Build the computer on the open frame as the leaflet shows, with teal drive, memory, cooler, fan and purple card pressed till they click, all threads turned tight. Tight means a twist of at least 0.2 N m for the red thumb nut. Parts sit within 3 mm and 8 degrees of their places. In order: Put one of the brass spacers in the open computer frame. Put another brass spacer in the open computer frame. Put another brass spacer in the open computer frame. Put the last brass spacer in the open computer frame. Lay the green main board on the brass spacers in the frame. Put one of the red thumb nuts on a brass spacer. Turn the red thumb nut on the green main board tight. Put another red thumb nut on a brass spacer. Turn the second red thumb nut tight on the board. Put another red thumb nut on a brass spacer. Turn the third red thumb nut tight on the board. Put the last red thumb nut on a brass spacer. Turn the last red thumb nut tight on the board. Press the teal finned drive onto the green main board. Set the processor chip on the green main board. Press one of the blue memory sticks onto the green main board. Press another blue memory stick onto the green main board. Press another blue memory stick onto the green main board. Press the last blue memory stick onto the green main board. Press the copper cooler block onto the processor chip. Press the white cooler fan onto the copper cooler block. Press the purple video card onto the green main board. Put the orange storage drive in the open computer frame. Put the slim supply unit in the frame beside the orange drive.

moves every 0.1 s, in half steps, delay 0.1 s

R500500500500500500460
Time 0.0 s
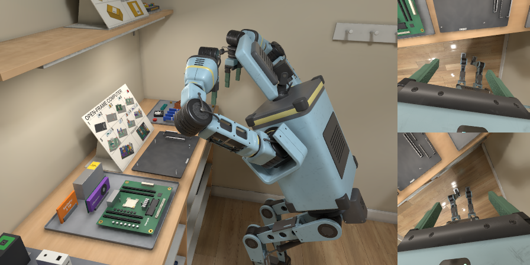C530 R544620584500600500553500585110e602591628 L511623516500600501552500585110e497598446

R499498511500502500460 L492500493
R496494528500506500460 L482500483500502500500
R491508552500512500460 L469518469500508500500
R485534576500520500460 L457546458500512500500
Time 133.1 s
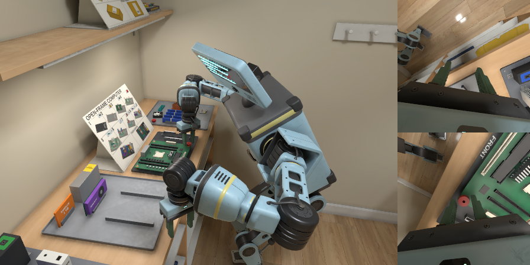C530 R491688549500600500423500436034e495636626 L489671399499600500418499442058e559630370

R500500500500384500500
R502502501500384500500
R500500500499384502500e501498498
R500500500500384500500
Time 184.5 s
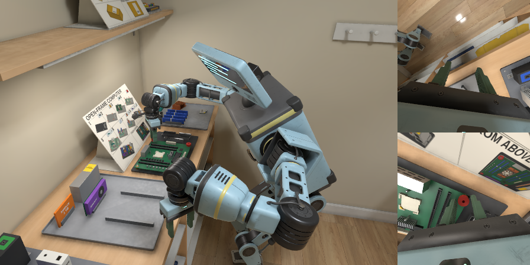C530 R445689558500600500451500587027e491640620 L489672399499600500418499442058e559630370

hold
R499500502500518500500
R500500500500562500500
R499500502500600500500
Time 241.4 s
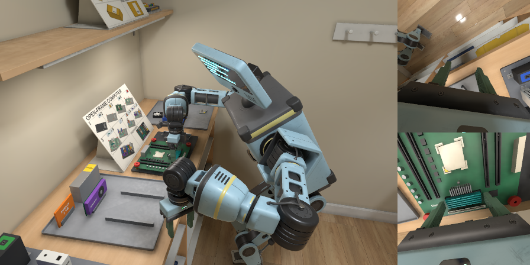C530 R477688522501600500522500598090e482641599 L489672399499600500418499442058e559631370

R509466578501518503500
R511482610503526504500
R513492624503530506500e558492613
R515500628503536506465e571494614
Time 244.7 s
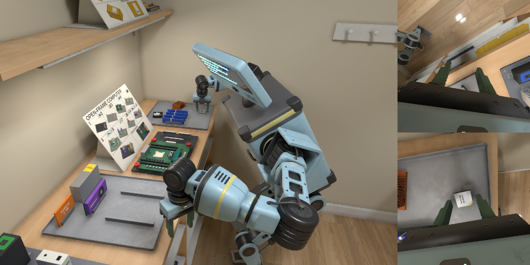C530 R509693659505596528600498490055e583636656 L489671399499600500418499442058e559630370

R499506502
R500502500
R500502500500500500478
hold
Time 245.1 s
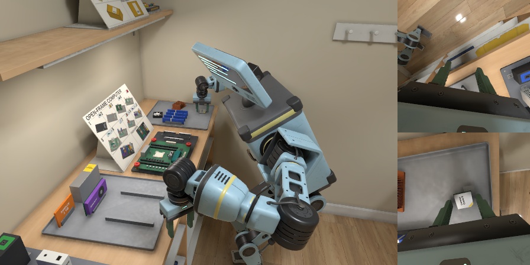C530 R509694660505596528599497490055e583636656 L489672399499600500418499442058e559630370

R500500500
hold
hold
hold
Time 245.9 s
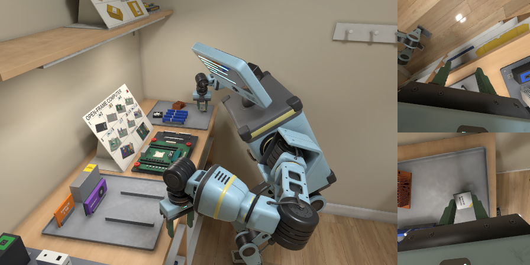C530 R509688658505596527599497490037e583635656 L489671399499600500418499442058e559630370

R460468399496502500500e426512513
R456484388496502500500e411508512
R452494381493502501500e398506506
R452496381492504502500e388510499
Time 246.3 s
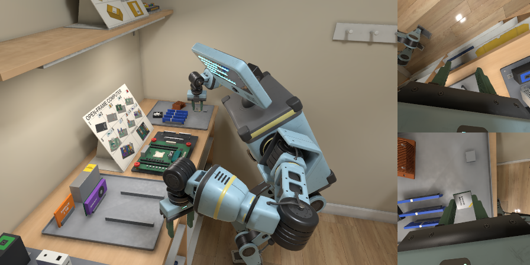C530 R500682636505597524599497489037e568637659 L489672399499600500418499442058e559631370

R452494381492504502500
R452496381492504502500
R455498380490504501500
R454496382490504501500
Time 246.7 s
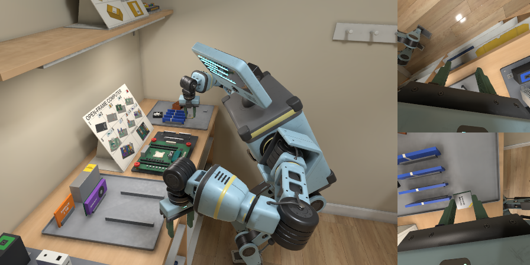C530 R489681611504598518599498486037e543638657 L489672399499600500418499442058e559630370

R452494381492504502500
R452494381492504502500e390500443
R452496381491502504500e398498433
R452494381491502504500e405498428
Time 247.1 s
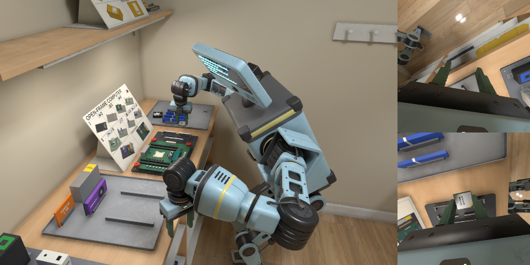C530 R479680585504599512599499483037e518640646 L488671399499600500418499442058e559630370

R453496379490504501500e410502419
R453494379490504501500e421486416
R453496379492502502500e431478415
R452494381493502505500e435482404
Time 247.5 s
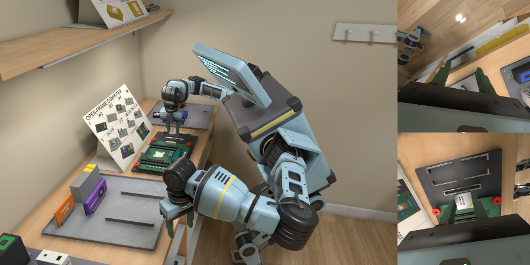C530 R469679559503600505598498481037e498639629 L488671399499600500418499442058e559631370

R452498381494504503500e444492404
R453502384494504503500
R459518401
R469536425496500503500
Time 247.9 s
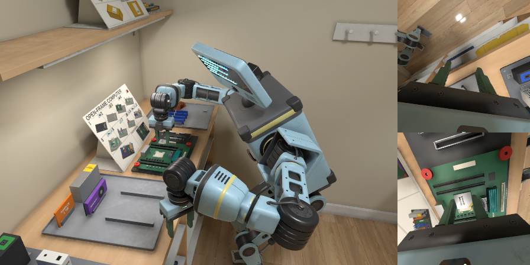C530 R459680534501600501598499479037e485636608 L488672399499600500418499442058e559630370

R482542458
R493536487
R499522502
hold
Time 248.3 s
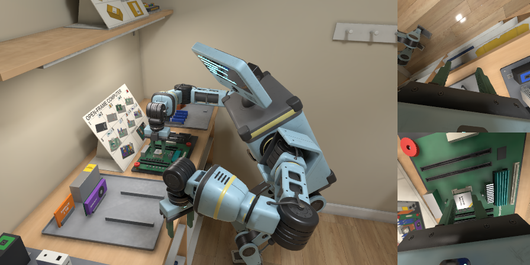C530 R456687526500600500598500479037e481640599 L489672399499600500418499442058e559630370

hold
hold
R500504500
R500506500
R502508501
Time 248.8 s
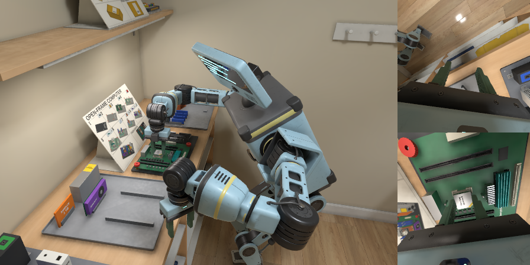C530 R456689526500600500598500479037e481641599 L489672399499600500418499442058e559630370

R500506500
R500506500
R500506500
R500506500
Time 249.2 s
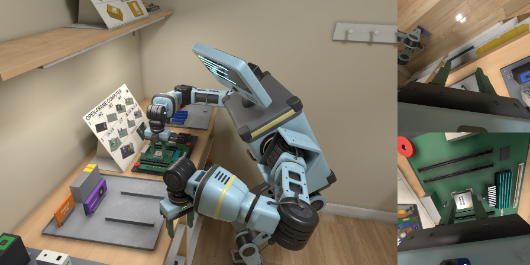C530 R456690526500600500598500479037e482641599 L489672399499600500418499442058e559630370

R500506500
hold
hold
R500506500500500500510
hold
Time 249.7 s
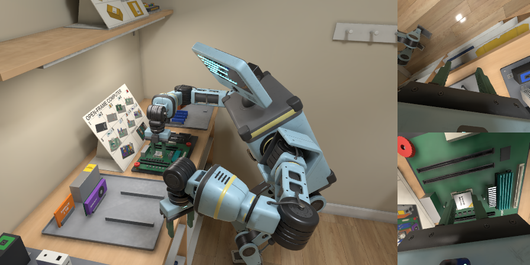C530 R456690526500600500598500479037e482642599 L489671399499600500418499442058e559630370

hold
hold
R503492499
R503468499
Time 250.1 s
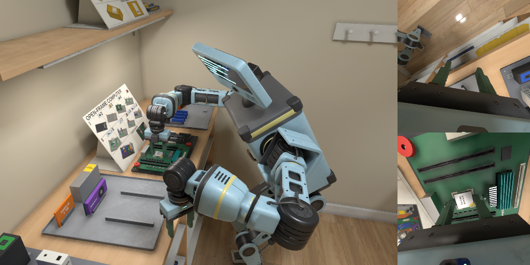C530 R456690526500600500598500479047e482642599 L489672399499600500418499442058e559630370

R502450524500490500500
R507450566500474500500
R509464602500458500500
R513484620500446500500
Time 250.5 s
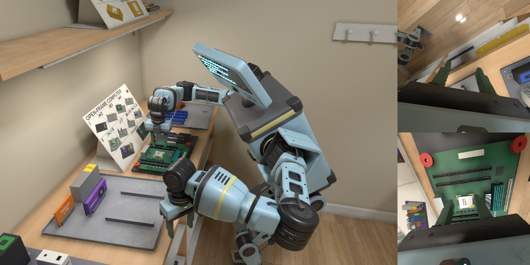C530 R457681535500600500600500492047e483638605 L489672399499600500418499442058e559630370

R512496626500436500477e557496603
R512500629501430498500
R512500629501424498500
R512502629503420499500
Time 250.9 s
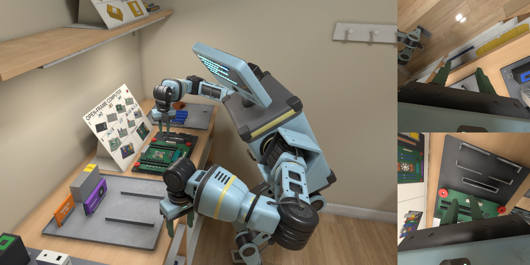C530 R460679562500600500592500539024e496638627 L489672399499600500418499442058e559630370

R511500628502422501500
R512500629500424500500
R511500628500428500500
R511500628501432498500
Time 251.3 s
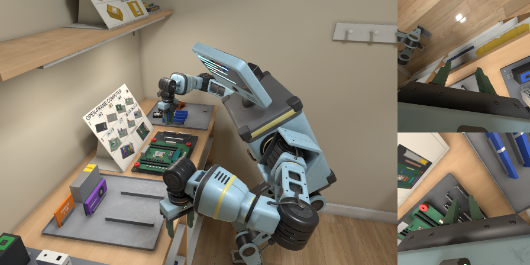C530 R462679590500600500556500583024e513639644 L489672399499600500418499442058e559630370

R510506621503442499500
R510516609502454501500
R507526582500470500500
R501530547
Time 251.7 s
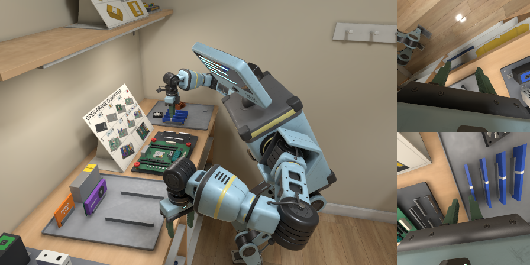C530 R465682615500600500521500598024e530640653 L489672399499600500418499442058e559630370

R499526518
hold
hold
hold
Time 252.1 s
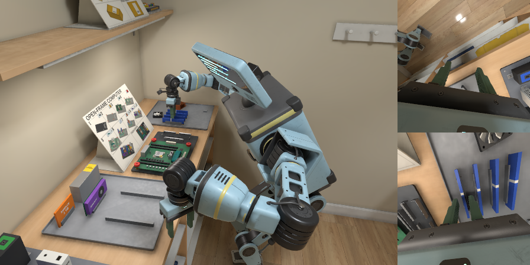C530 R465686619500600500518500598024e534640654 L489672399499600500418499442058e559630370

hold
R498510499502498501500
R498522499
R498526499
R498522499
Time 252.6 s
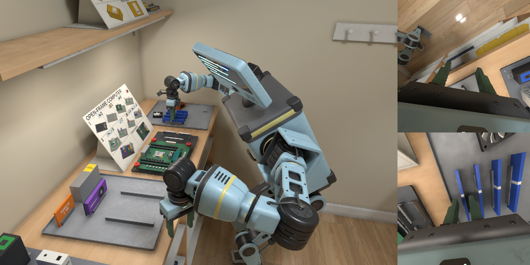C530 R465689619500600501517499598024e533640654 L489672399499600500418499442058e559630370

R500516500
R500510500
hold
R500502500
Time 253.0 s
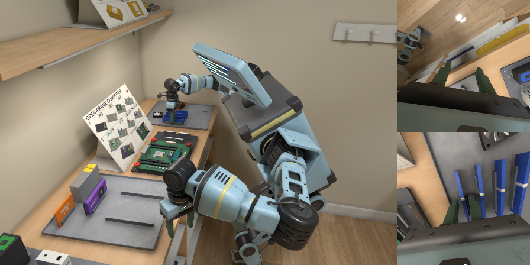C530 R464692619500600501517499598024e534641654 L489672399499600500418499442058e559630370

R500500500500500500476
hold
hold
hold
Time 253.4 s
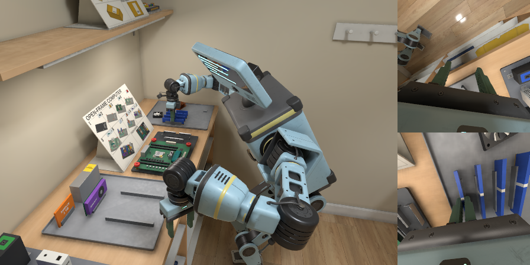C530 R464692619500600501517499598006e534641654 L489672399499600500418499442058e559630370

hold
hold
R500476500
R500452496
R497438469
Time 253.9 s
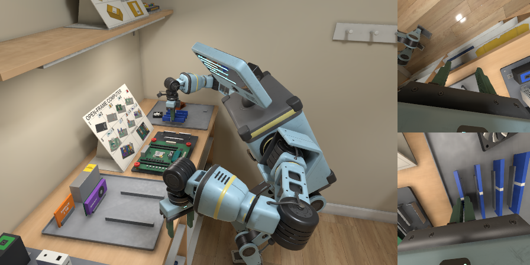C530 R464689619500600501517499598005e533641654 L489672399499600500418499442058e559630370

R493440434e454488481
R489458402e434488470
R486478382e422492458
R487492376e419498452
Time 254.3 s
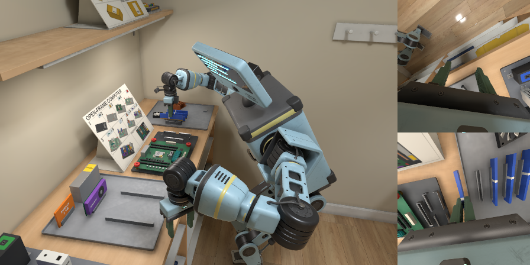C530 R463678603500600501518499598005e525639650 L489672399499600500418499442058e559630370

R488494374498502499500e416498441
R487494373e419494436
R484492374
R486494375499502502500
